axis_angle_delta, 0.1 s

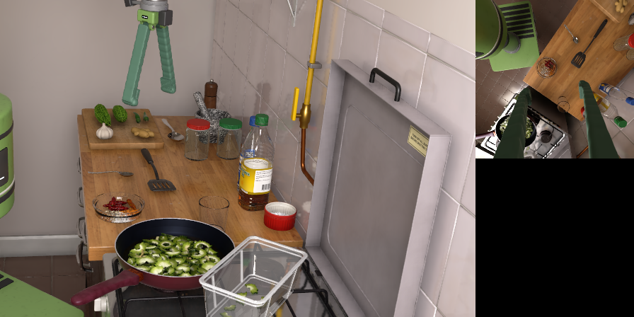R 365 391 343, 0 0 -100, 0 100 0, 136. Camera 1466 -1045 906, -46 81 -37, 85 53 9

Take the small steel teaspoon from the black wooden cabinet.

position: -1.2 0.9 -1.6; rotation: -0.17 0.39 0.91 1.7; gripper: 11.7
